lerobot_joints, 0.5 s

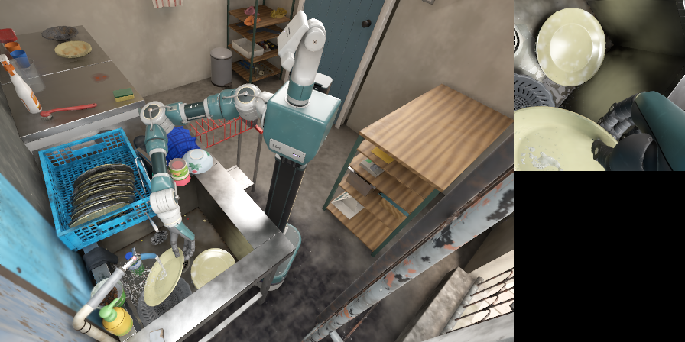R joints 59 60 -82 104 -99 50 59, 521 -173 322, 72 15 -68, -64 51 -57, 0, tips 16 56 120, 21 71 124, 5 69 124, -13 66 121, -27 69 110. Torso joints 732. Base. Camera 771 194 1251, -61 -26 -75, -48 87 9
{"j1.pos": 58.9, "j2.pos": 59.7, "j3.pos": -82.5, "j4.pos": 104.4, "j5.pos": -98.6, "j6.pos": 49.5, "j7.pos": 58.5, "grip.pos": 0, "thumb_x.pos": 16.2, "thumb_y.pos": 56.2, "thumb_z.pos": 119.5, "index_x.pos": 20.5, "index_y.pos": 71.0, "index_z.pos": 124.4, "middle_x.pos": 4.6, "middle_y.pos": 68.7, "middle_z.pos": 124.4, "ring_x.pos": -12.6, "ring_y.pos": 66.1, "ring_z.pos": 121.0, "little_x.pos": -27.2, "little_y.pos": 69.0, "little_z.pos": 109.5, "t1.pos": 732.3, "forward.pos": 0.0, "left.pos": 0.0, "turn_left.pos": 0.0}

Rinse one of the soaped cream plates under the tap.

{"j1.pos": 55.7, "j2.pos": 68.5, "j3.pos": -79.0, "j4.pos": 110.0, "j5.pos": -85.0, "j6.pos": 45.4, "j7.pos": 54.7, "grip.pos": 0, "thumb_x.pos": 18.1, "thumb_y.pos": 72.8, "thumb_z.pos": 109.6, "index_x.pos": 20.9, "index_y.pos": 59.7, "index_z.pos": 121.6, "middle_x.pos": 3.9, "middle_y.pos": 63.2, "middle_z.pos": 122.4, "ring_x.pos": -12.6, "ring_y.pos": 65.3, "ring_z.pos": 120.6, "little_x.pos": -27.1, "little_y.pos": 68.9, "little_z.pos": 109.5, "t1.pos": 732.3, "forward.pos": 0.2, "left.pos": 0.1, "turn_left.pos": 0.0}
